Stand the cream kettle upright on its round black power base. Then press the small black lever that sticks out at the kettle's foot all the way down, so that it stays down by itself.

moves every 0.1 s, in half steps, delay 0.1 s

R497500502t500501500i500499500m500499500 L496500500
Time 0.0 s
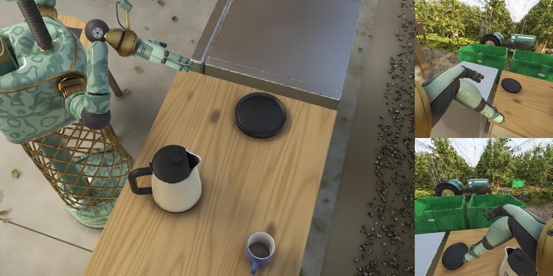C561 R480714428558568545568489428081t513490603i518589604m503590605e429732394 L449738516530566431408501461081t513510603i518411604m503411605e368734559

R504500500499502491500t500509501i500491501m500491500
R517502497499506475500t500511501i500487501m500488500e519528489
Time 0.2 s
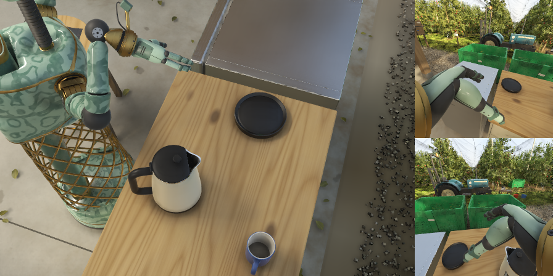C561 R480714428559567545568488428081t513491604i518588605m503589605e429732394 L448738516529567431408501461081t513510603i518411604m503411605e367734559

R527508491500512461500t500514501i500487501m500488500e529548483 L498500501
R534512487501516449500t500502500i500499500m500500499e528562477
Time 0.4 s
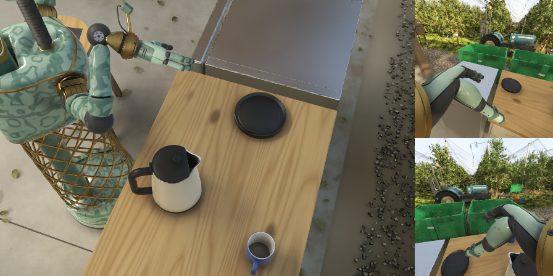C561 R483714427568560542564480426068t513499604i518578605m503580605e431735392 L448738517530567431408501461081t513510603i518411604m503411605e367734559

R533512485499516443500t500510500i500495500m500498500e519566473
R525514483499516443500t500504500i500497500m500495500
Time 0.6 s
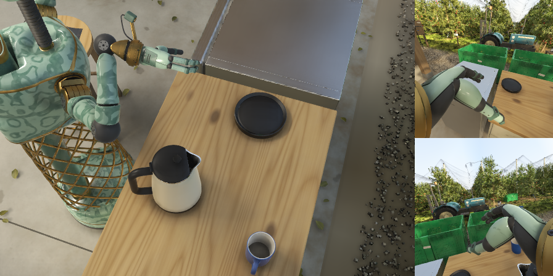C561 R488715425581544537553468422063t513502605i518576606m503579605e434742390 L449738517529567431408501461081t513510603i518411604m503411605e368734559

R517520481499518443500m500495501
R508522482498518441500i500501500m500499500
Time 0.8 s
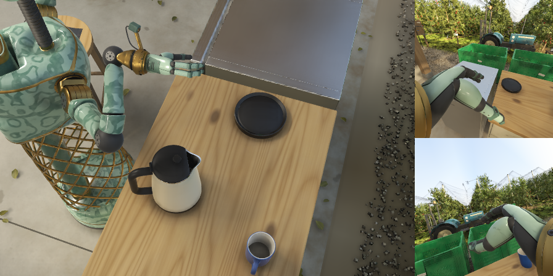C561 R492717423591525532540457419055t513507605i518573606m503575605e435749386 L449738516529567431408501461081t513510603i518411604m503411605e368734559

R500528479498518441500t500511500i500494500m500498500
R492532474498518441500t500499500i500501500m500500499
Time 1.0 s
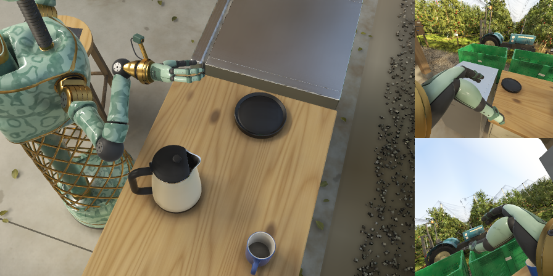C561 R493719421597504525524450417054t513507605i518573606m503575605e435757384 L448738516529567431408501461081t513510603i518411604m503411605e367734559

R480540470497518442500t500506500i500496500m500496500
R467548466494518441500t500495499i500502499m500499500
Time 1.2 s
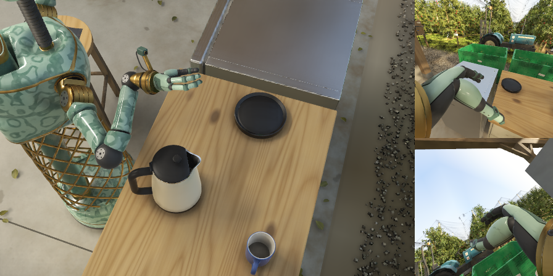C561 R492723417597483518506446416049t513510605i518571606m503574605e433764381 L449738517529567431408501461081t513510603i518411604m503411605e367734559

R450556462495518443500
R434566457497518446500t500495500i500502500
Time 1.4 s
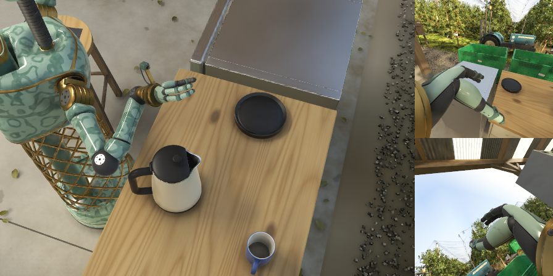C561 R488728413592462513488444418049t513510605i518571605m503572605e429770379 L449738516529567431408501461081t513510603i518411604m503411605e367734559

R424572456496516454500
R417572456497512463500e445538488
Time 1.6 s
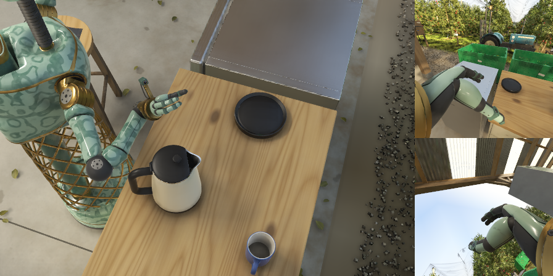C561 R480736408584446508473447420053t513507604i518572605m503573605e424774377 L449738516529567431408501461081t513510603i518411604m503411605e367734559

R416570454501508474500e424556493
R416570454504502484500e399572505
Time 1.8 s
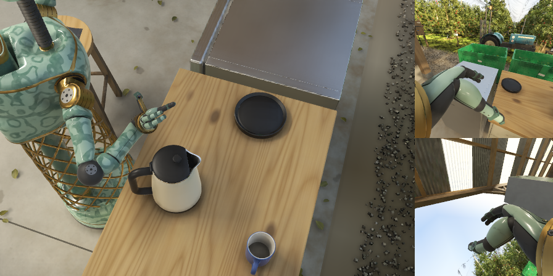C561 R471744403577436506464450421054t513506605i518572606m503573605e417779376 L449738516529567431408501461081t513510603i518411604m503411605e367734559

R416572454509498492500e385556513
R419572452513496499500e392516514
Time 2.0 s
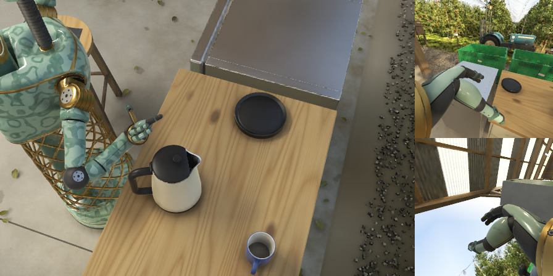C561 R461752398574433505462453420054t513506605i518572606m503573605e406787376 L449738516529567431408501461081t513510603i518411604m503411605e368734559

R423572450518492508500e404476509
R427574445525486516500e413450509
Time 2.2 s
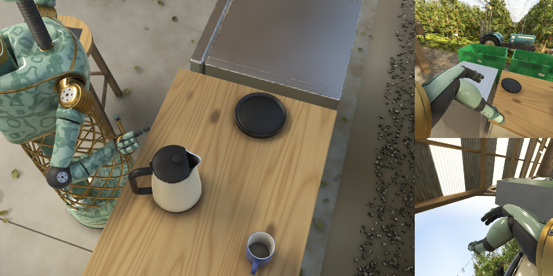C561 R453760393575433503465457416054t513506605i518572606m503573605e393789377 L448738516529567431408501461081t513510603i518411604m503411605e368734559

R434574441534482522500e428430507
R442574439541480527500e459414501
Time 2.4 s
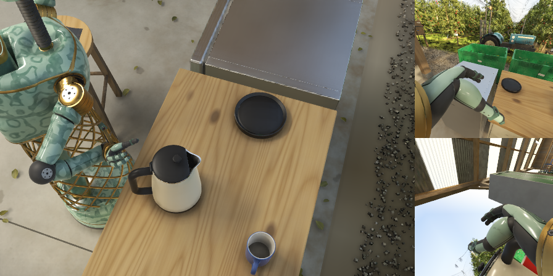C561 R445768387579439502474464410054t513506605i518572606m503573605e382783378 L448738517529567431408501461081t513510603i518411604m503411605e368734559

R451564443542482529500e487416498
R466552453537484525500e502426496
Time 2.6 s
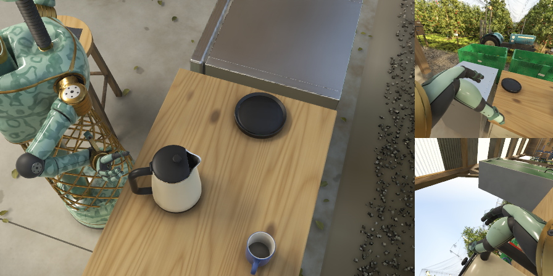C561 R439777380586448500486477404054t513506605i518572606m503573605e377773379 L448738516529566431408501461081t513510603i518411604m503411605e368734559

R479540464530488520500e506448499
R487528473521494516500e514462496
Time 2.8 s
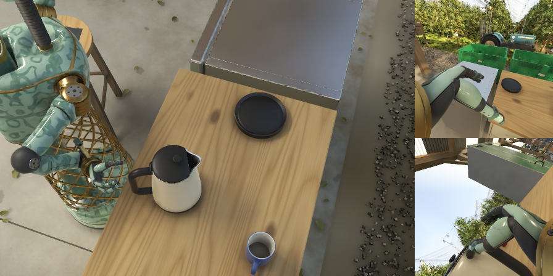C561 R436782376590456499493489401054t513506605i518572606m503573605e377765379 L448738516529567431408501461081t513510603i518411604m503411605e368734559

R491516484513496511500e512474497
Re508488498
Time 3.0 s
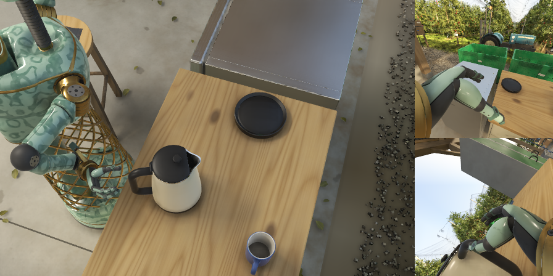C561 R435785373592462498496495400054t513506605i518572606m503573605e378760378 L448738516529567431408501461081t513510603i518411604m503411605e368734559

hold
R497500499
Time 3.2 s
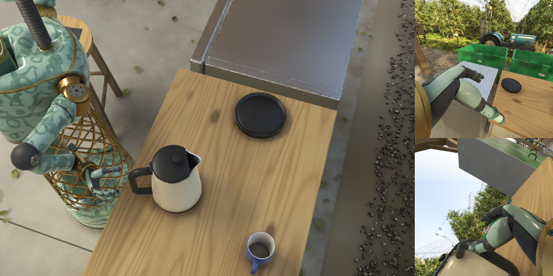C561 R435785373593463498497497400054t513506605i518572606m503573605e379759378 L449738516529567431408501461081t513510603i518411604m503411605e368734559

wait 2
R497500502
R501502502
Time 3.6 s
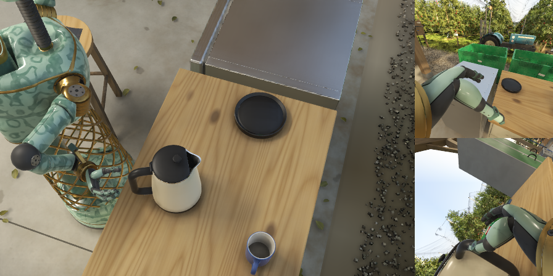C561 R435785372593462498497496400054t513506605i518572606m503573605e379759378 L449738516529567431408501461081t513510603i518411604m503411605e368734559

R523512503
R546522504499500498500t500505500i500496500m500495500
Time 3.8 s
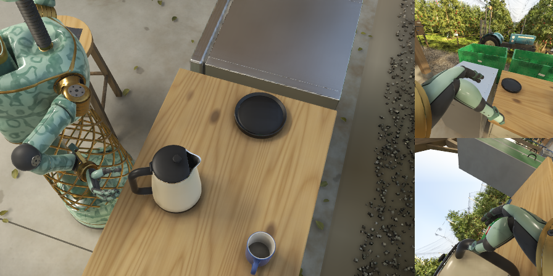C561 R436786373593462498496496400054t513506605i518572606m503573605e379759378 L448738516529567431408501461081t513510603i518411604m503411605e368734559

R560522507t500512500i500489500m500488500
R564514511i500489500m500488500
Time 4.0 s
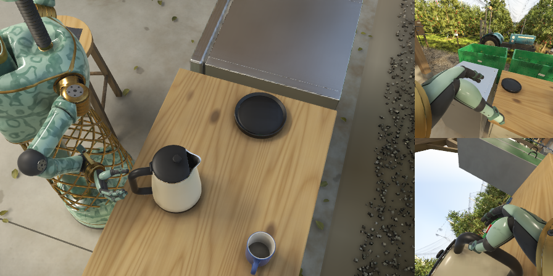C561 R442789373592462498496496400049t513508605i518570606m504570605e382764376 L448738517530567431408501461081t513510603i518411604m503411605e368734559

R556508514t500511500i500488500m500488500
R542504513t500509500i500494500m500495500e518532499
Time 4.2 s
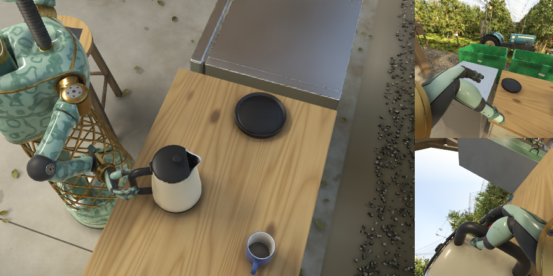C561 R450790374592461498496496400033t513516605i518562606m504561605e387769375 L449738516529567431408501461081t513510603i518411604m503411605e368734559

R526502508t500504500i500495500m500495500e501524502
R514500504t500500499m500499500e498518504
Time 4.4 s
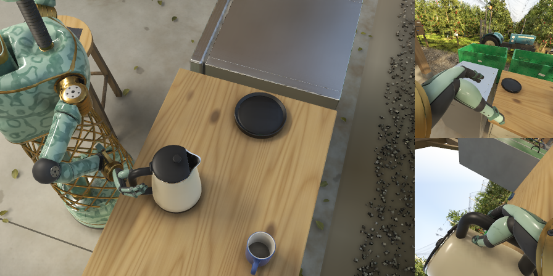C561 R454790376592461498496496400024t513521605i518558606m504558605e389772374 L449738516529567431408501461081t513510603i518411604m503411605e368734559

Rt500505499i500494499m500497500
Rt500500499i500499500m500499500
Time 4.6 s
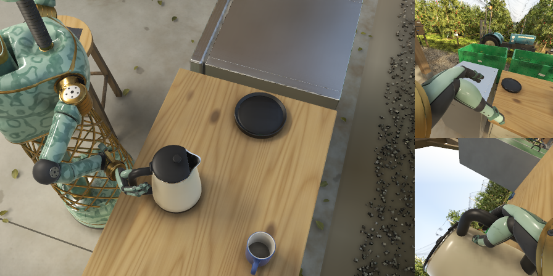C561 R455790376592462498496496400022t513521604i518556606m504556605e389774375 L448738517530567431408501461081t513510603i518411604m503411605e368734559

R498500501t500505499i500497499m500498499
Rt500502500i500496500m500496500
Ri500495500m500495500
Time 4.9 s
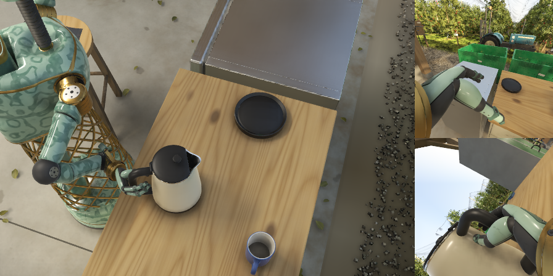C561 R456791376592462498496496400018t513524604i518554605m504555605e389774375 L448738516529567431408501461081t513510603i518411604m503411605e368734559

Rt500502501
Rt500503501i500495500m500495500
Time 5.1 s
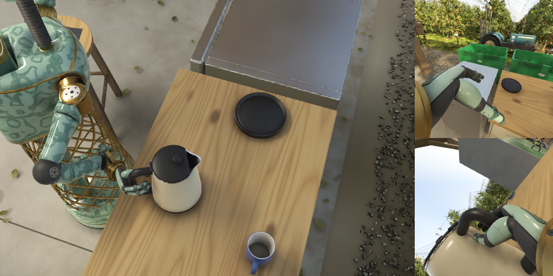C561 R456791376592462498496496400013t513525604i518550605m504552605e389774375 L449738516529567431408501461081t513510603i518411604m503411605e368734559

Rt500504500i500495500m500495500
Rt500505500i500495500m500495500
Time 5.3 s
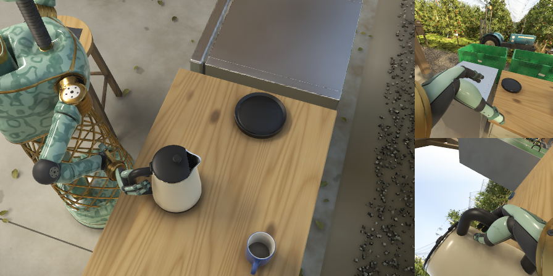C561 R456790376592462498496496400010t513526605i518548605m504550605e389774375 L449738516529567431408501461081t513510603i518411604m503411605e368734559

Rt500505500i500495500m500495500
Rt500505500m500495500
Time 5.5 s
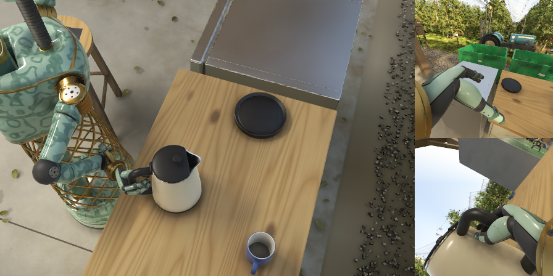C561 R456790376592462498496496400004t513529604i518545606m504546605e389774375 L448738516529567431408501461081t513510603i518411604m503411605e368734559

R496494500502500492500t500505500m500497500
R496486500503500482500t500505500m500499500
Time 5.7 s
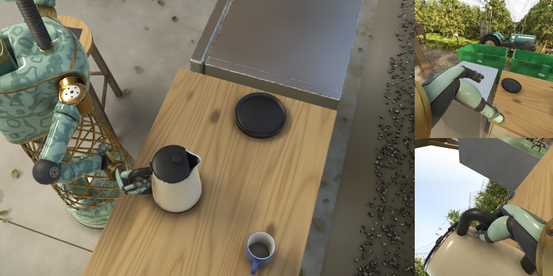C561 R456790376592462498496496400000t513532605i518544606m504543605e389774375 L449738516529567431408501461081t513510603i518411604m503411605e368734559

R494480501505500476500t501510496i499491496m500497498
R494474501506500474500t502519491i498484493m500494496
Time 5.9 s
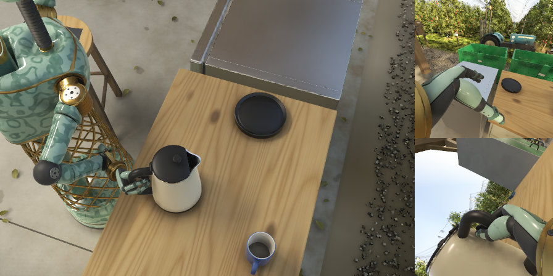C561 R455789375590456498496498400000t513534605i518543606m504542605e389776375 L449738516529567432408501461081t513510603i518411604m503411605e368734559

R494468501506500474500t503523487i498482491m501493495
R494462501503500477500
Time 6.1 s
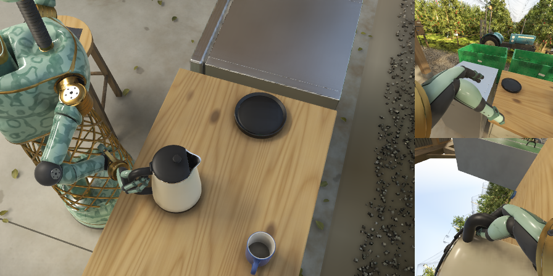C561 R455786375585448497496501400000t512537604i518542605m503541604e389777375 L449738516529567431408501461081t513510603i518411604m503411605e368734559

R494456501503500485500t505521488i497481490m501493496
R490454503501500490500
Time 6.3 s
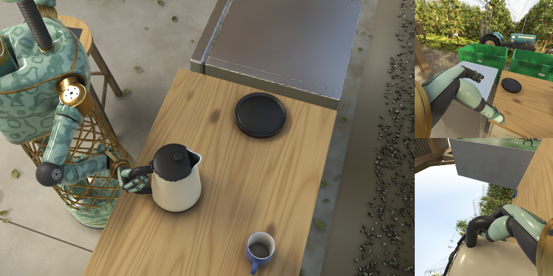C561 R455783375581441495496502400000t510539602i518540605m505542604e389778375 L449739516529567432408501461081t513510603i518411604m503411605e368734559

R493450504t507522489i498484491
R496454505502500492500i498486493
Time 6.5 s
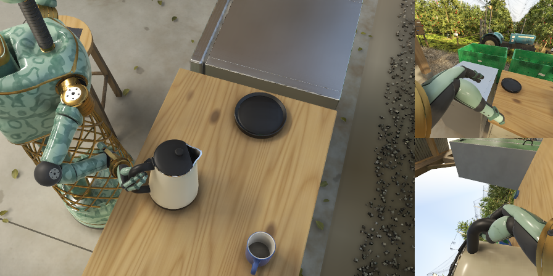C561 R455779375580440495496502400000t509537602i518537604m507543605e387775375 L449739516529567432408501461081t513510603i518411604m503411605e367734559

R498470504i498487493
R500486500
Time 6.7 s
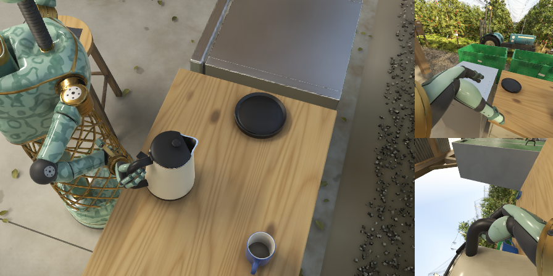C561 R454774375579439496496502400000t510537602i517537603m507543605e386773375 L448738516530567431408501461081t513510603i518411604m503411605e367734560

Rt508524488i498486492
hold
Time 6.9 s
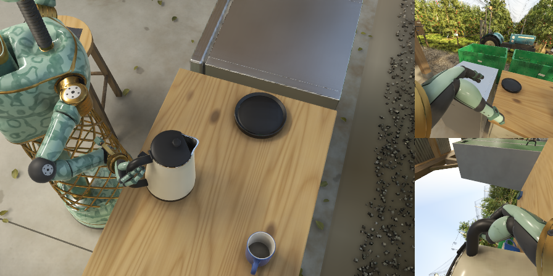C561 R454773375579439496496502400000t509537602i517537604m507543605e386773375 L448738517529566431408501461081t513510603i518411604m503411605e367734559

hold
R505488509503496494500
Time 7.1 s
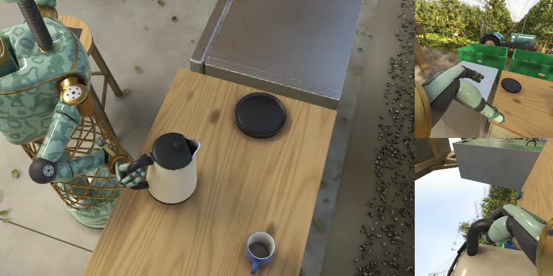C561 R455773375579439496496502400000t509537602i517536603m507543605e386773375 L449738516529567432408501461081t513510603i518411604m503411605e367734559

R522486510503492494500t509523488
R545484513506488494500
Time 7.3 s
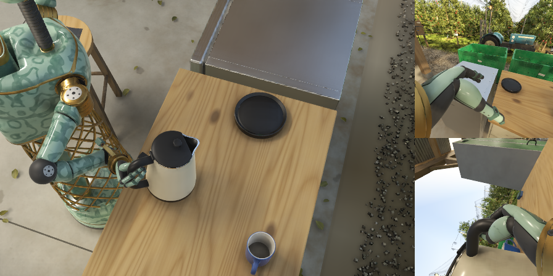C561 R455773375579439497497501400000t509537602i517536603m507543605e386773375 L449738516529567431408501461081t513510603i518411604m503411605e367734560

R566480518508484493500
R579478526506480494500
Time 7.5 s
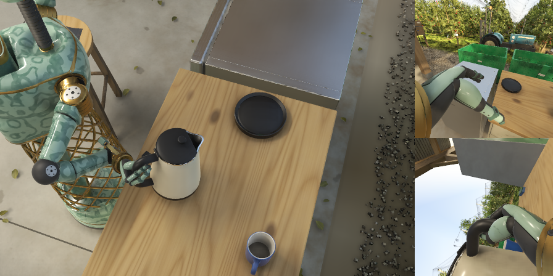C561 R460772377579439500501502400000t509537602i517536603m507543605e389773374 L448738516530567431408501461081t513510603i518411604m503411605e367734560

R586480533506478494500
R587480540506478494500
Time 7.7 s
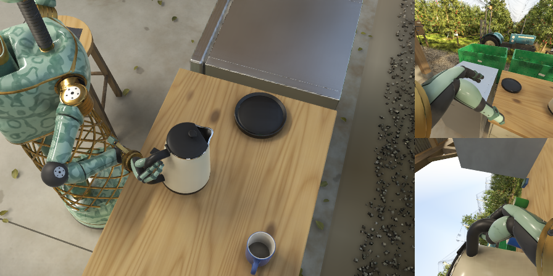C561 R470770379579439506509503400000t509537602i517536603m507543605e396774373 L449738516529567432408501461081t513510603i518411604m503411605e367734559

R588478544506480494500
R585480548506480494500t510523489
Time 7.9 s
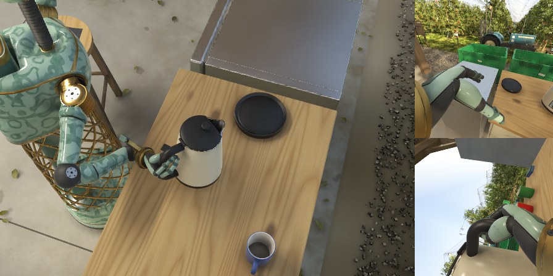C561 R480769384578438512517503402000t509537602i517536603m507543605e404775373 L449739516529567431408501461081t513510603i518411604m503411605e367734560

R583484552507482496500
R582486554507484496500
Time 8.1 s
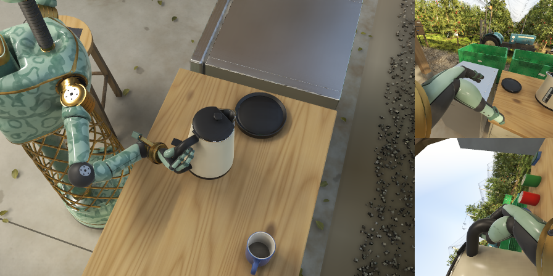C561 R490768389576438517525503403000t509537602i517536603m507543605e414775374 L449738516529567431408501461081t513510603i518411604m503411605e367734560

R581486560507484496500
R576490564507486496500
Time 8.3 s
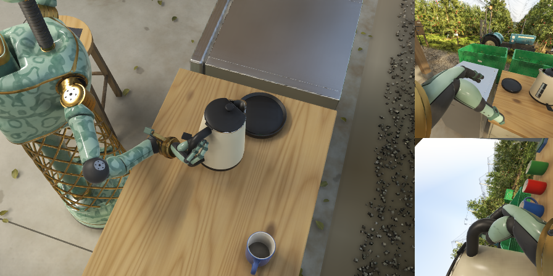C561 R500767395575438522531504405000t509537602i517536603m507543605e424773377 L449738516530567431408501461081t513510603i518411604m503411605e367734560

R573492566507488496500
R569494571507490496500
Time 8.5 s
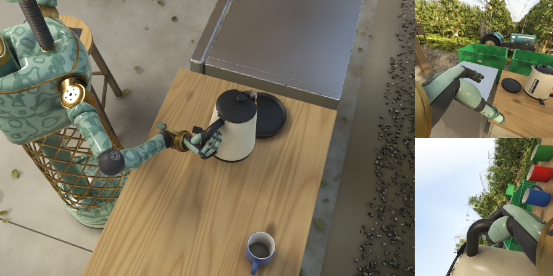C561 R509767402573437526536504407000t509537602i517536603m507543605e434770382 L449738516529567432408501461081t513510603i518411604m503411605e367734560

R566496575508492498500
R559498574508494498500t511524488
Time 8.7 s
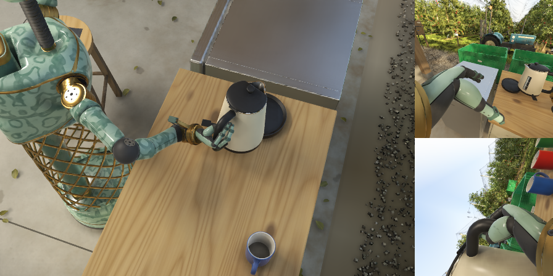C561 R517768410572437529540504408000t509537602i517536603m507543605e444767390 L449738516529567431408501461081t513510603i518411604m503411605e366734560

R554500573i498487492
R543500567506498499500
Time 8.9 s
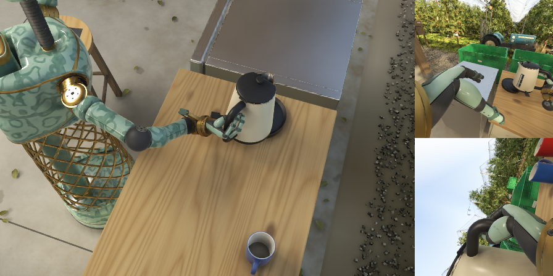C561 R525769418571437530542504409000t509537602i517536603m507543605e451766399 L449738517530567431408501461081t513510603i518411604m503411605e366734560

R533500557506498499500
R523498544
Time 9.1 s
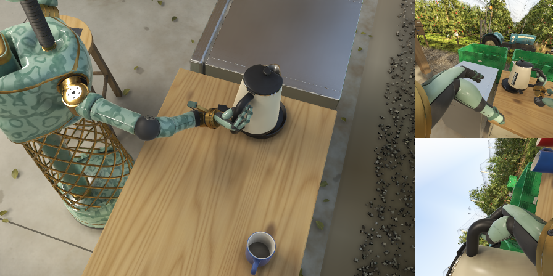C561 R531770426571437531543504410000t509537602i517536603m507543605e455767407 L449739517529567431408501461081t513510603i518411604m503411605e366734560

R515496533
R504492519
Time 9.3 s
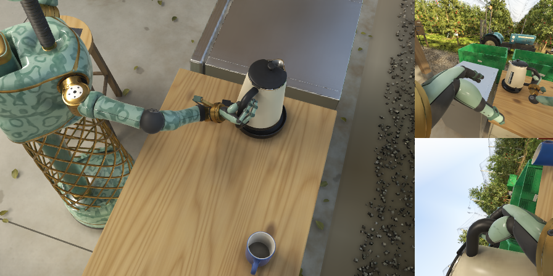C561 R534771431571437531543504410000t509537602i517536603m507543605e457769413 L449739517529567431408501461081t513510603i518411604m503411605e366734559

R497490506
hold
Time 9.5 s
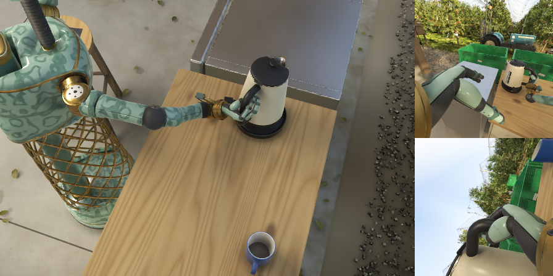C561 R536772434571437531543505410000t509537602i517536603m507543605e458769416 L449738517529567431408501461081t513510603i518411604m503411605e366734559

R493488500509500495500t512524488
Ri498487492
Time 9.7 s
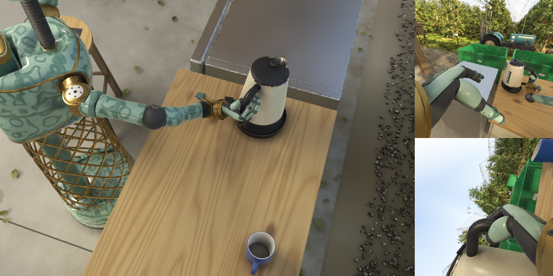C561 R536772434571437531543505410000t509537602i517536603m507543605e458770416 L449738516529567431408501461081t513510603i518411604m503411605e366734559

R494488501509500495500
R492494498509502495500
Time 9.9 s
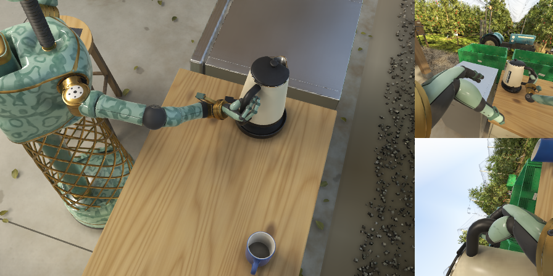C561 R536771433571436530543505410000t510537602i517535603m507543605e458770417 L449738516529567431408501461081t513510603i518411604m503411605e366734559

R488504491508506491500
R487512489510506490500
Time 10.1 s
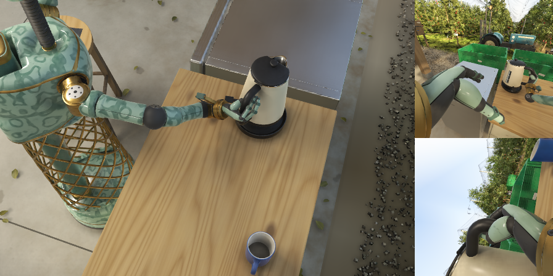C561 R536772433571436529543506410000t510537602i517535603m507543605e458770417 L449738517529567431408501461081t513510603i518411604m503411605e366734559

R486514492509504492500
R487514494
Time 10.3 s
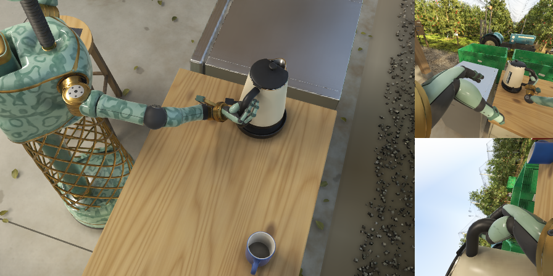C561 R535774432569433527541506409000t510537602i517535603m507542605e458773418 L449738517529567431408501461081t513510603i518411604m503411605e366734559

R488514495509500495500
R487512498
